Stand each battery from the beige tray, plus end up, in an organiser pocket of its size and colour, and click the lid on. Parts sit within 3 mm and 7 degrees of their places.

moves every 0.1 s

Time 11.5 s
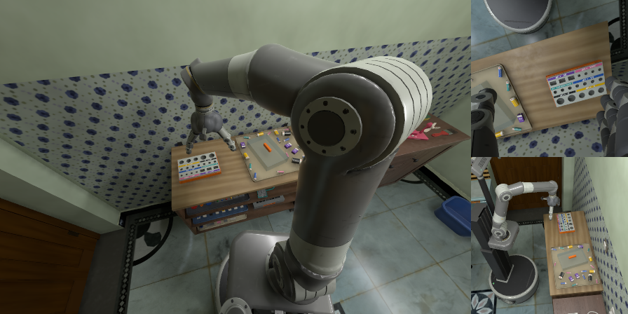C551 R474623363500600500400500507152t500408676i530590678m500590678r470590678e532528287

hold
B500500496
B500500485
B500500470
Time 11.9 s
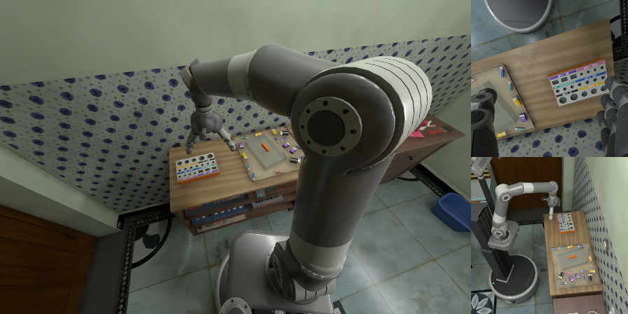C551 R475623363500600500400500507152t500408676i530590678m500590678r470590678e532528287

R502500501 B500500456
B500500445
B500500436
B500500431
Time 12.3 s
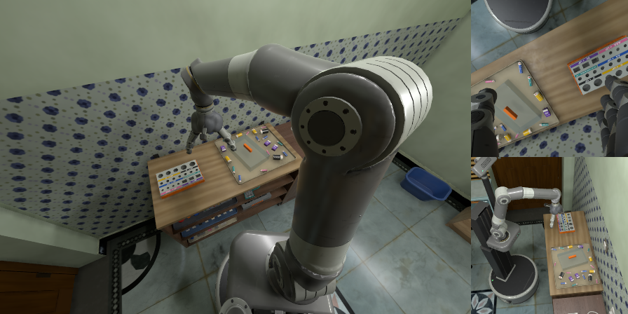C551 R475623363500600500400500507152t500408676i530590678m500590678r470590678e531528287

R501500500 B500500429
B500500430
B500500433
R500499500 B500500441
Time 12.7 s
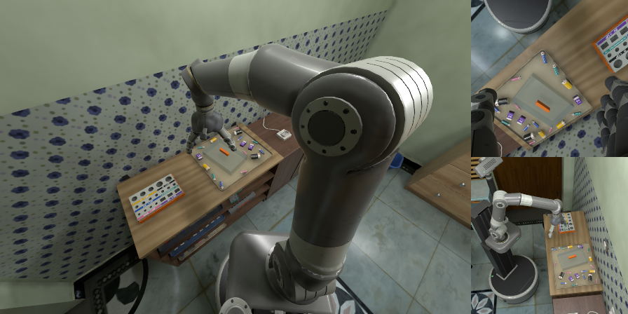C551 R475623363500600500400500507152t500408676i530590678m500590678r470590678e531528287

B500500451
B500500464
R499500499 B500500478
B502500492
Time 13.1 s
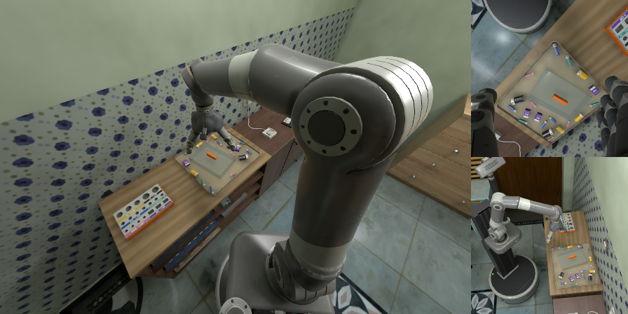C551 R475623363500600500400500507152t500408676i530590678m500590678r470590678e532528287

R498500499 B511500499
B525500501
B539500501
B548500501
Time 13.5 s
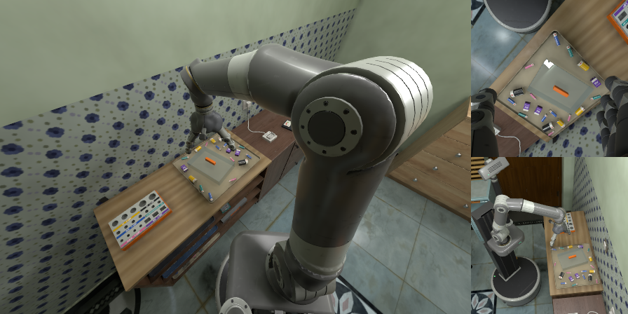C551 R474623363500600500400500507152t500408676i530590678m500590678r470590678e532528284

B548500501
B539500500
B525500500
B509500502
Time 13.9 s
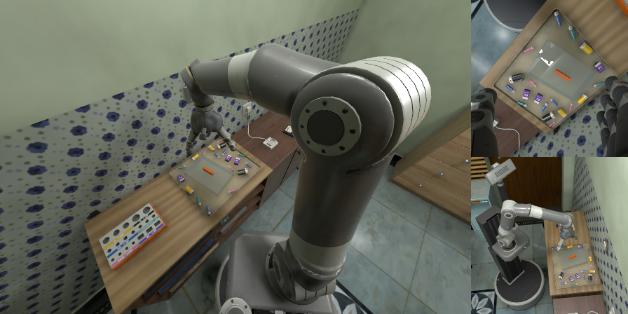C551 R474623363500600500400500507152t500408676i530590678m500590678r470590678e532528286

B500500509
B498500521
B500500535
B501500547
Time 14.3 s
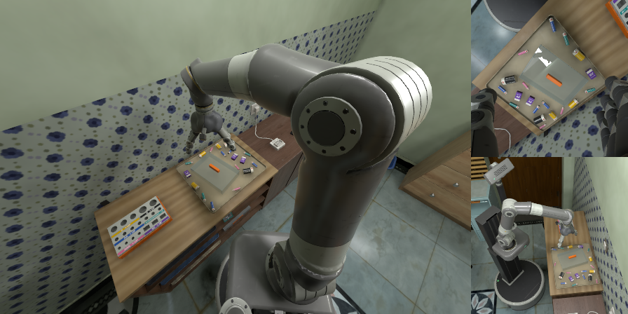C551 R474623363500600500400500507152t500408676i530590678m500590678r470590678e533528287

R499500499 B500500557
B500500565
B500500570
B500500573
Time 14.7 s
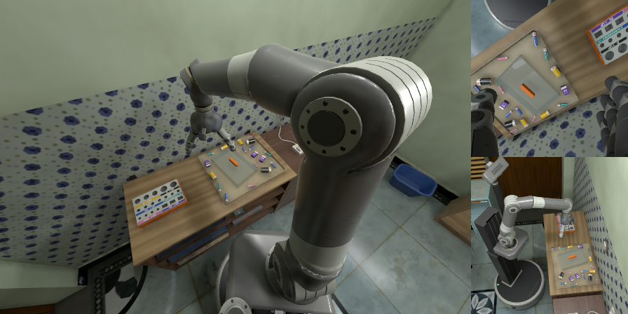C551 R474623363500600500400500507152t500408676i530590678m500590678r470590678e532528287

R500500500 B500500574
B500500573
B500500568
B500500561
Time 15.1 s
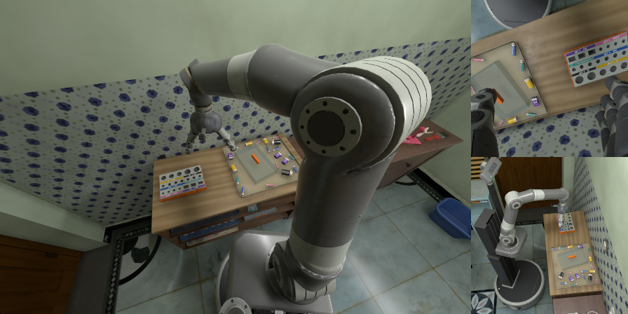C551 R474623363500600500400500507152t500408676i530590678m500590678r470590678e533528287

B500500552
B500500542
R501500501 B500500529
B500500516
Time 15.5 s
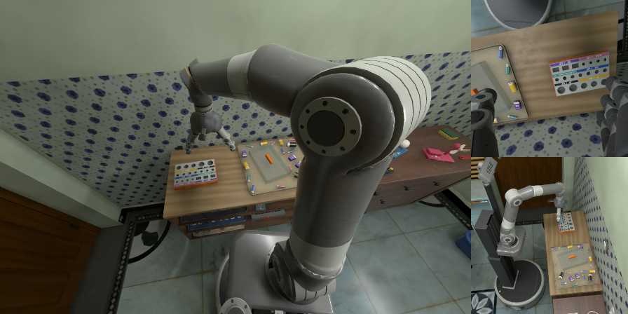C551 R474623363500600500400500507152t500408676i530590678m500590678r470590678e532528287

R502500501
hold
hold
hold
hold
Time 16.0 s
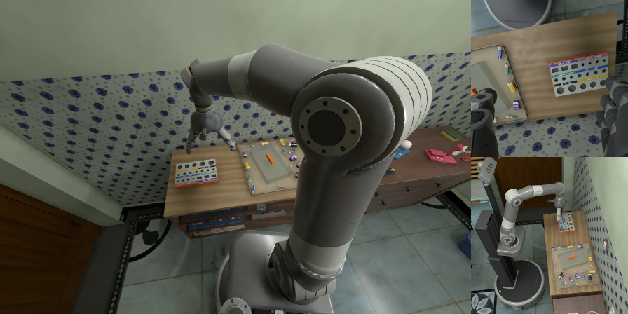C551 R474623363500600500400500507152t500408676i530590678m500590678r470590678e532528287

Ri500505498r500505498
Ri500516492r500516492
Ri500522488r500522488
Ri500522486r500522486
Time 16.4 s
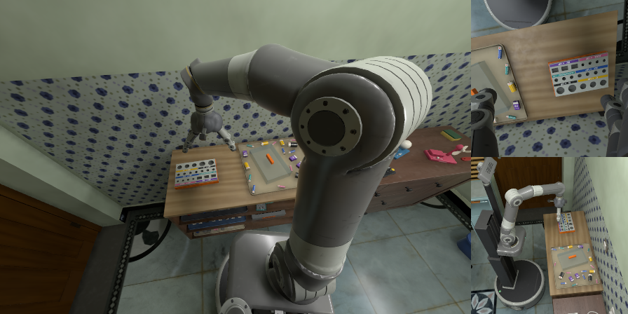C551 R474623363500600500400500507152t500408676i530608669m500590678r470608669e532528287

Ri500516489r500516489
Ri500512491r500512491
Ri500508494r500508494
Ri500505496r500505496
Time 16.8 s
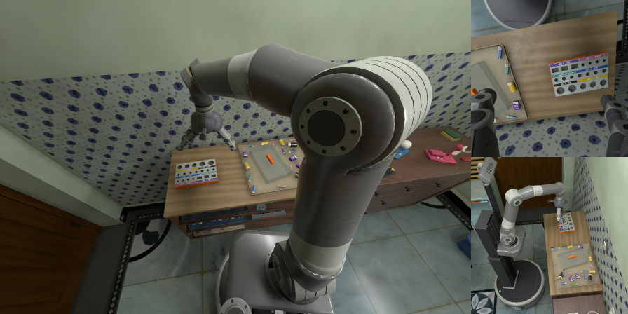C551 R474623363500600500400500507152t500407676i530622659m500590678r470622659e532528287

R501499500t500503500m500497500
R502494501500502500500t500512500m500489500
R504488502500505500500m500489500
R509491503500509500500t500510499m500490499
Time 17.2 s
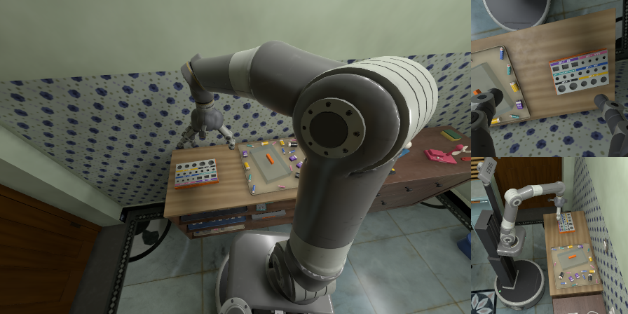C551 R476619364500600500401500512138t500418676i530624657m500579679r470624657e533527286

R514497505500513500500t500508499m500490499
R515500506500514500500t500507500m500489500
R515501506500515500500t500507500m500488500
R515501506500515500500t500507500m500488500
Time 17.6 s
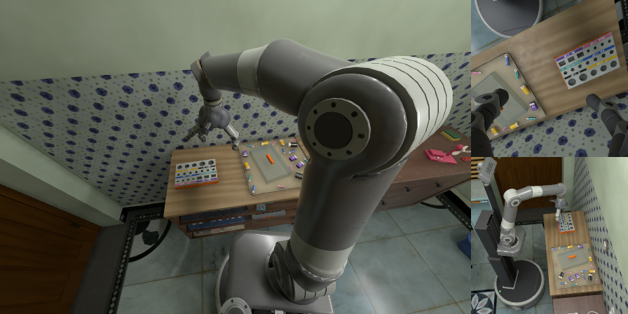C551 R482620366500600500406500534115t500427676i530624657m500565678r470624657e534527285

R515500506500515500500t500507500m500488500
R515500506500515500500t500508500m500488500
R515500506500515500500t500508499m500488500
R515500506500515500500t500509500m500488500
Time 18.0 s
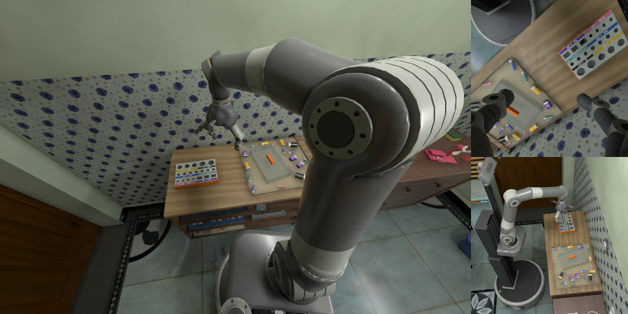C551 R489620369500600500417500555092t500435676i530624657m500550678r470624657e535527285

R515500506500515500500t500509500m500488500
R515501506500514500500t500510500m500488500
R515501506500514500500t500510500m500488500
R515501507500515500500t500510500m500488500
